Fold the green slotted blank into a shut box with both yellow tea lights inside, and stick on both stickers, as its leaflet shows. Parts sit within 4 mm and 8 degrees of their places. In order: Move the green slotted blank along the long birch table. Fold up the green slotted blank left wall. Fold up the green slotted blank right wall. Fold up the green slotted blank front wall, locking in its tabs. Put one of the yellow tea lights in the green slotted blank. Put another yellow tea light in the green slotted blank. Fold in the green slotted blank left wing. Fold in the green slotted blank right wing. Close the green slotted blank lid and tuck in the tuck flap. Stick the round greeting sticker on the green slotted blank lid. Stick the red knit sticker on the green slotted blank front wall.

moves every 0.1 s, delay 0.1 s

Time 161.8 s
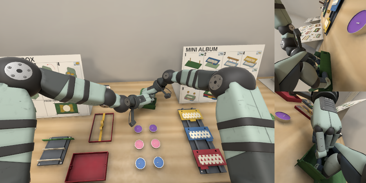C546 R517634352498599484401501517000t513533589i516542591m505538553r492536548e560552301 L512628344507590544411526462018t515482591i514440592m505463563r491466555e437543296 E500546

L500499499
L500497496t497498500
L500493496
L499490495
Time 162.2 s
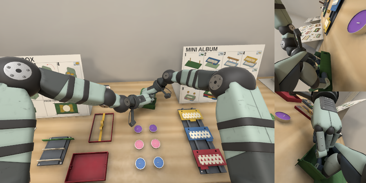C546 R517634351498599483401501517000t513534589i516541591m505538553r492536547e560552300 L512627343507590544411526462016t513481591i514440592m505463563r491466555e436542295 E500546

L499489492t501500500
L498490488
L498493485t502501500
L498497484
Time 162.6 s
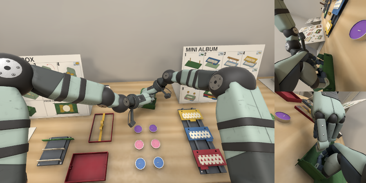C546 R517634351498599484401501517000t513534589i516541591m505538553r492536547e560552300 L511623339507590544411526462016t513481591i514440592m505463563r491466555e435538292 E500546

L498499487
L498499492
hold
hold
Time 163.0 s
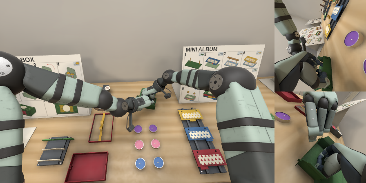C546 R517634351498599484401501517000t513534589i516541591m505538553r492536547e560552300 L511623335507590544411526462017t514481591i514440592m505463563r491466555e434537291 E500546

hold
R500498498 L500502500502507503500
R501492500 L500505500505514506500
R502484508501503500500t503514492i503487490 L499507499506518508500e494508504
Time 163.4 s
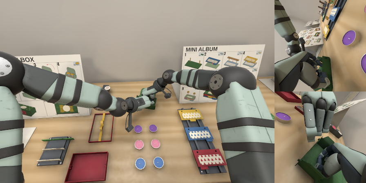C546 R517633351499598483401502517000t513535589i516542591m505538553r492536547e561551300 L511624335508589546407523472017t514481591i514440592m505463563r491466555e434537291 E500546

R504480516503506500500 L499507499507518508500
R507484523504508500500t504515490i504485488 L499506499507518507500
R509491527506508500500 L500506499506518507500
R510503528508509499500 L500506501506517508500
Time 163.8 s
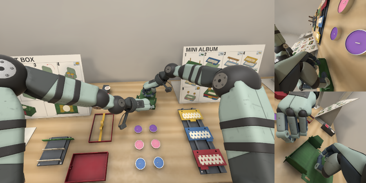C546 R519627361497599489404500527000t513535590i516542591m505538553r492536547e562551300 L510626335511585551401514499017t514481591i514440592m505463563r491466555e433539292 E500546

R510513527510508499500 L500506502506517508500
R507516520508506499500 L499505503505514506500
R505514512505504499500t503512493i503488492m500501498r500501498 L500503504504510504500
R502511505503502499500t502506496i502493495 L501502505502506502500
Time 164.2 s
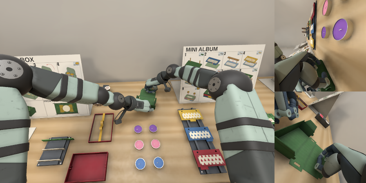C546 R523632370498600499406498535000t513535590i516542591m505538552r492536547e561556301 L510629337515582555402504520017t514481591i514440592m505463563r491466555e435540293 E500546

R501508501t502501499i501498498 L501500505501503501500
R500505499t501500499i500500499m500500501r500500501 L501500503
Rt501500500m500499503r500499502
Rt501500500m500498504r500499504
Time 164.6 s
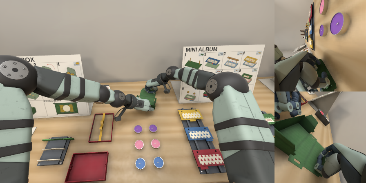C546 R523634371498600501407498536000t513534588i516542590m505538552r492536546e561557302 L511629339515582555403503523017t514481591i514440592m505463563r491466555e436541294 E500546

Ri501500500m500499504r500499503
Rt501499501r500499503 L500499501
Ri501501501m500500502 L502499504500499500500
R500503496 L503499506
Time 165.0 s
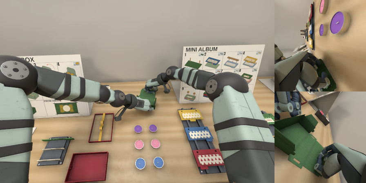C546 R523634371498600501407498536000t514533588i517542590m505537556r492535550e561557302 L511629340515582555403503522017t514481591i514440592m505463563r491466555e436541294 E500546

L503498506
Rm500500501 L502497505
Rt501506497i500495497 L501494506
Rt503513493i502489493m500500499 L501492508
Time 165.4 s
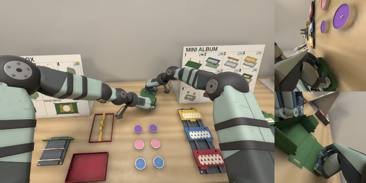C546 R523634371498600501407498536000t514533589i518542590m505537557r492535550e561557302 L512628342515582555402503522017t515481591i514440592m505463563r491466555e437541295 E500546

Rt503516490i502487490m500500498r500500498 L502491510t498499500
Rt503515491i502487491 L502491510
Rm500500498 L502491511
Rt504516491m500500498r500501498 L502491513i499500500
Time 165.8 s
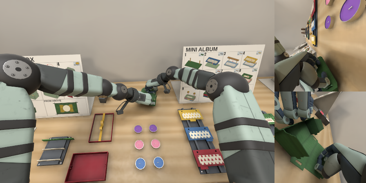C546 R523634371498600501407498536000t513534589i516542590m505537555r492535549e561557302 L513624346515582555402503522016t514481590i514440592m505463563r491466555e438540294 E500546

Ri503486490 L503492515t499500500
Rm500501498 L503493516
Ri503485490 L504496516t499501500
R500502498t504516490 L503498516t500501500
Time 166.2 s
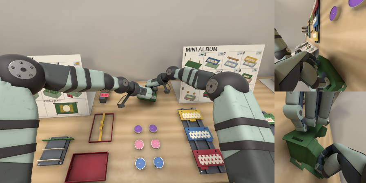C546 R523634371498600501407498536000t513534589i516542590m505538553r492536547e561557302 L514621353515582555402503522016t513480590i514441591m505463563r491466555e440541295 E500546

R500497499i503485489 L502500510i500499500
R502489500499501500500 Lt501501500
R508478500500503500500
R515471498500504500500 L499501498
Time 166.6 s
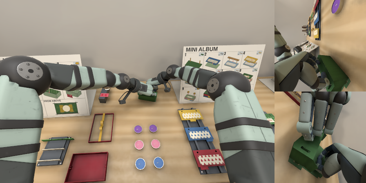C546 R524629371498600500407498537000t513534590i516541591m505538552r492536547e562554300 L515621355515582555402503522016t513481590i514440591m505463563r491466555e441542295 E500546

R520468497500505500500 Lt502500501
R522469496500505500500
R520477493 L500502503i500500501
R517486489500499500500 L501502507t501501501
